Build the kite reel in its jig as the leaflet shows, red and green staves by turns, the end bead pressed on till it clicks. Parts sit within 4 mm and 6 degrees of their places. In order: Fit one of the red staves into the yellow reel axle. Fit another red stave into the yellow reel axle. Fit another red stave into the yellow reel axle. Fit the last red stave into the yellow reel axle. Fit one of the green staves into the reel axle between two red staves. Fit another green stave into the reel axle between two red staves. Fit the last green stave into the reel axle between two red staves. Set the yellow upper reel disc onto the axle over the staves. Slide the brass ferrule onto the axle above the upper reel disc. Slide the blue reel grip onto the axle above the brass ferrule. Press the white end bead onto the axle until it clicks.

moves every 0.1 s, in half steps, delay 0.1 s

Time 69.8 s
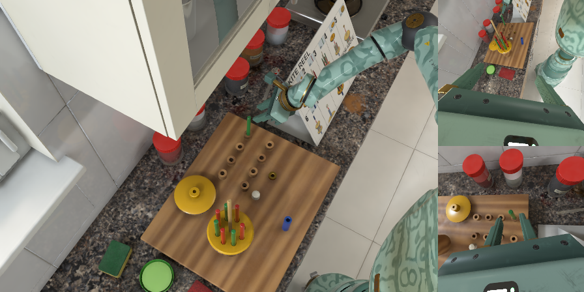C563 R522780428441579519532501595036e614698430 L511705244503566575583540461110e564699166

R500500500
hold
R499504501
R483524506
R467544510
R466542511501498501500
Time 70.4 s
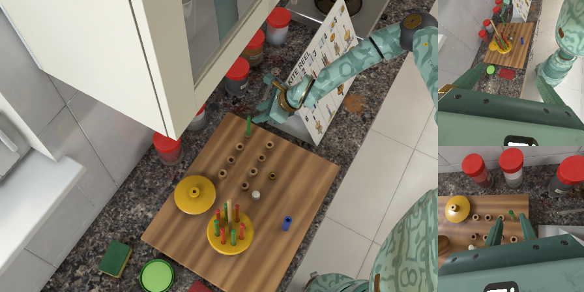C563 R520782429441579519532501595036e611699430 L511704244503566575583540461110e564699166

R477530509
R490514504
hold
hold
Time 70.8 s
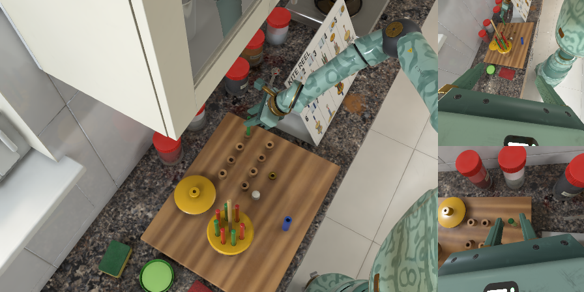C563 R515789431441578519531501595036e604702428 L511705244503566575583540461110e564699166

R500500500500500500464
R500500500
hold
hold
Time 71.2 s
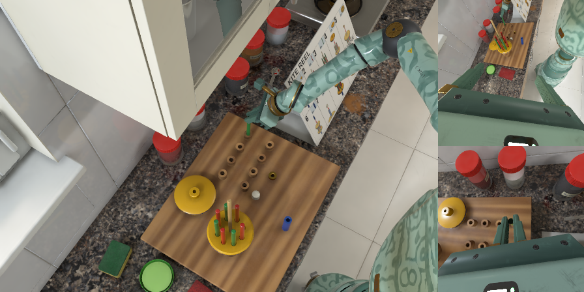C563 R515789431441578519531501595011e604702428 L511705244503566575583540461110e564699166

hold
hold
R500470500
R500444497
R501442476
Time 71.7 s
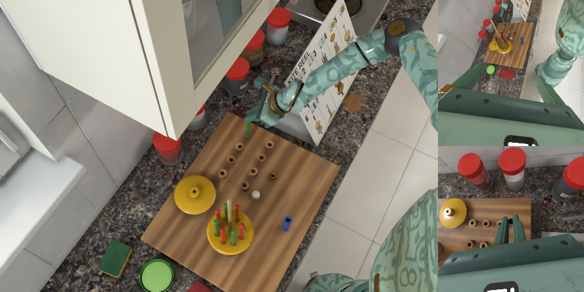C563 R515785431440578519531501595011e605701429 L511705244503566575583540461110e564699166

R501456451
R497462426
R497464409
R497464401e473490496
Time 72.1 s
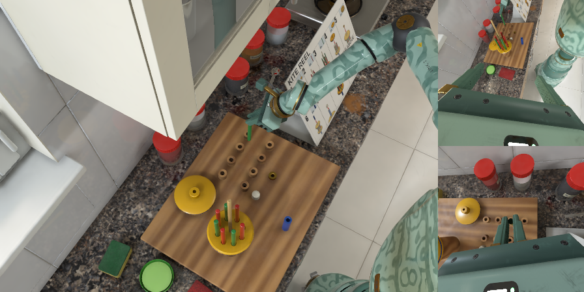C563 R515776419441578519531501595011e608698429 L511705244503566575583540461110e564699166

R497466398
R497470398
R499474397
R497476398500498500500
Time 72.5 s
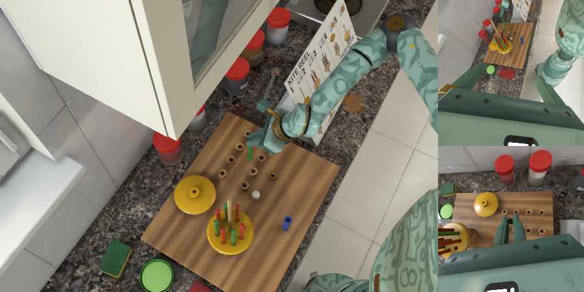C563 R515769397441578519531501595011e600697428 L511705244503566575583540461110e564699166

R499476397
R499476397
R499476397e419492459
R496474397e414490448
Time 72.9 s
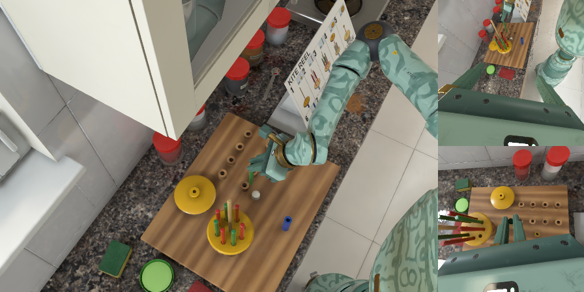C563 R514764375441578518531501595011e587697422 L511705244503566575583540461110e564699166

R493474400e417484445
R491476407e424488441
R487480414e429490435
R483492429
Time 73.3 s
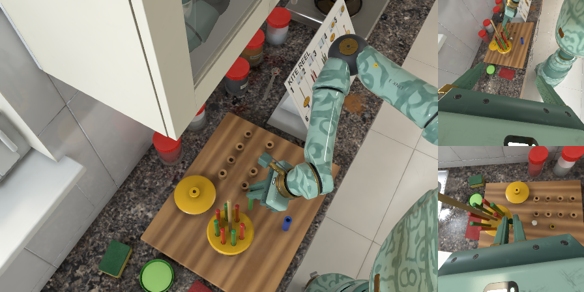C563 R513759354441579518531501595011e569694411 L511705244503566575583540461110e564699166

R479502448
R480512469
R486514486
R493508496
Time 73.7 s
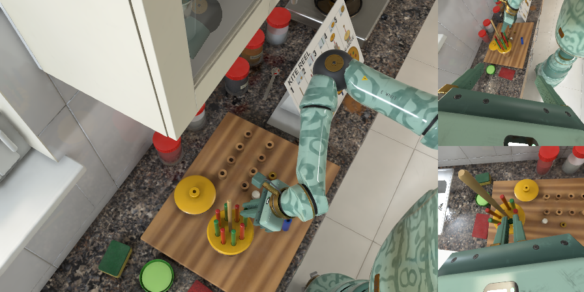C563 R508760344441579518531501595011e560695400 L511705244503566575583540461110e564699166

hold
hold
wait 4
R501500501
hold
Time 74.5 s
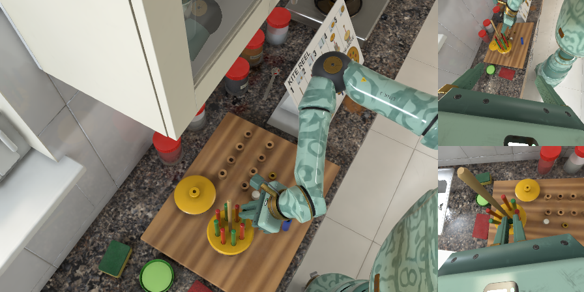C563 R508761344441579518531501595011e559695400 L511705244503566575583540461110e564699166

hold
R501498501
hold
R500500500
R499504499
R499510499
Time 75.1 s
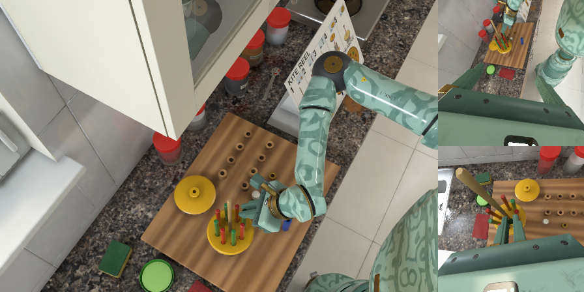C563 R508761344441579518531501595011e559695400 L511705244503566575583540461110e564699166

R500512500
R503514500
R503520500
R501524499
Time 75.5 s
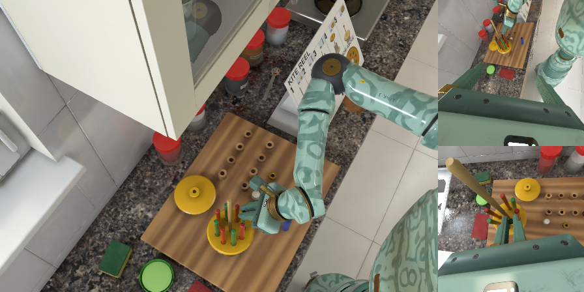C563 R508763344441579518531501595011e559697399 L511705244503566575583540461110e564699166

R500516500
hold
R501502501
hold
R501502501501500499510
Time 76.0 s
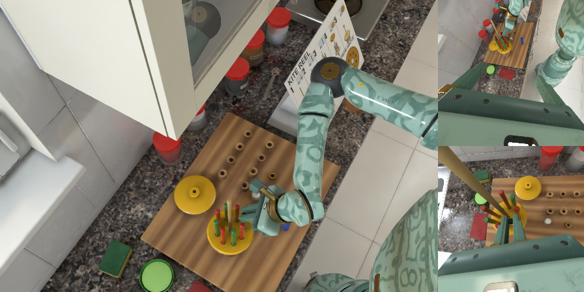C563 R508766344441578518531501595011e559699399 L511705244503566575583540461110e564699166

R501502501500500497505
hold
hold
hold
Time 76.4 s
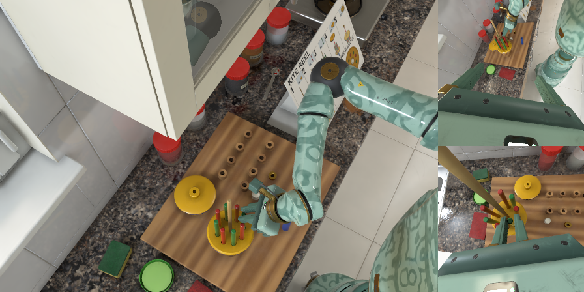C563 R508767344442579518531501595016e559699399 L511705244503566575583540461110e564699166

hold
hold
R501484499
R503470503
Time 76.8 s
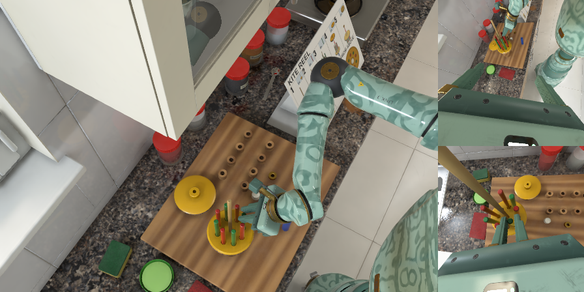C563 R508767344442579518531501595016e559699399 L511705244503566575583540461110e564699166

R501466521
R496472544
R486484571501498501500
R475498588501498501540
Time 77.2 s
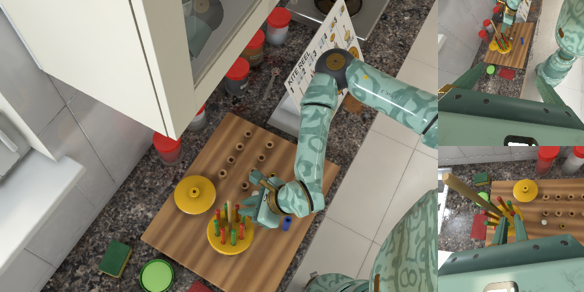C563 R508761348442579518531501595016e562695403 L511705244503566575583540461110e564699166

R466524591500496500540
R462546581499494501528
R458568565500492503500
R455584551500490503500
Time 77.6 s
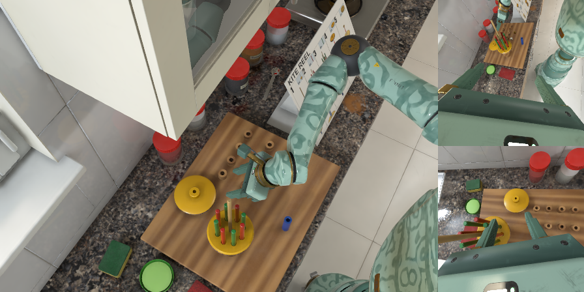C563 R501765366440579516528501596058e572698413 L511704244503566575583540461110e564699166

R452592540500484503500
R451594530500482503500
R452592520501480504500
R453586513500480506500
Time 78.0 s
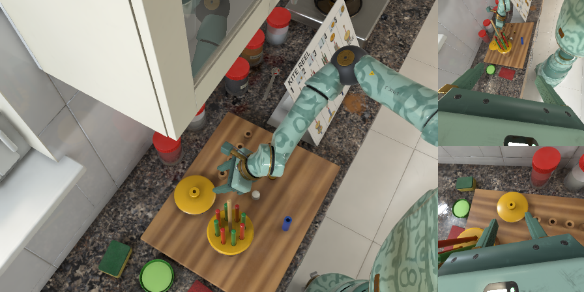C563 R490784376438578511518501598058e572707411 L511705244503566575583540461110e564699166

R460572506499482504500
R469558503500486503500
R477538500500492503500
R484522499500496503500
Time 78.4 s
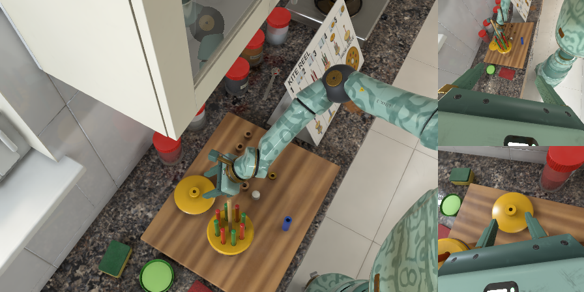C563 R481799378435576503506501600058e568715405 L511705244503566575583540461110e564699166

R492510497
R497504497500498500500
hold
hold
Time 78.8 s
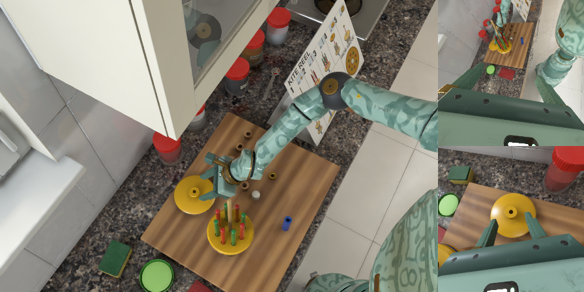C563 R479802378435576502503501600058e566717402 L511705244503566575583540461110e564699166

hold
hold
R479524501
R460548503
R460546500
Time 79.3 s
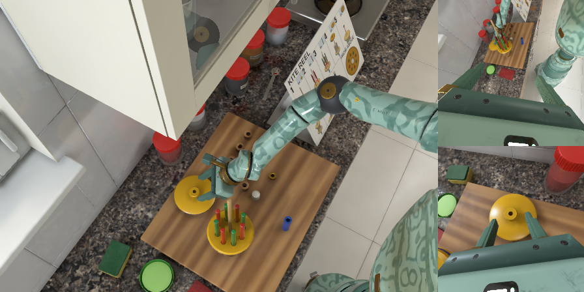C563 R476806378435576501503501600058e565718400 L511704244503566575583540461110e564699166

R472530500
R487514501
hold
hold
